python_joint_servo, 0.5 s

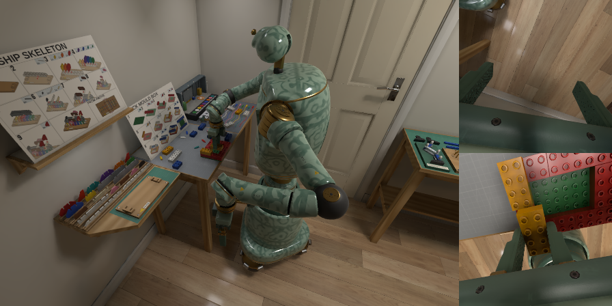R joints 68 17 -78 115 109 -131 -31, 362 -22 86, 1 -1 -100, -17 -99 1, 31. L joints -62 54 56 135 101 -102 45, 215 470 83, 0 0 -100, 0 100 0, 110. Torso joints 280. Base. Camera 121 941 792, 14 -78 -61, -98 -18 0
right.servo_j([1.178, 0.293, -1.367, 2.011, 1.911, -2.288, -0.542])
right.gripper.move(0.031)
left.servo_j([-1.079, 0.945, 0.971, 2.351, 1.755, -1.773, 0.778])
left.gripper.move(0.110)
torso.move(0.280)
base.move(0.000, 0.000, 0.000)

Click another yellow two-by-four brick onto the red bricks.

right.servo_j([1.155, 0.243, -1.373, 1.968, 1.869, -2.277, -0.545])
right.gripper.move(0.000)
left.servo_j([-1.078, 0.945, 0.970, 2.350, 1.755, -1.772, 0.777])
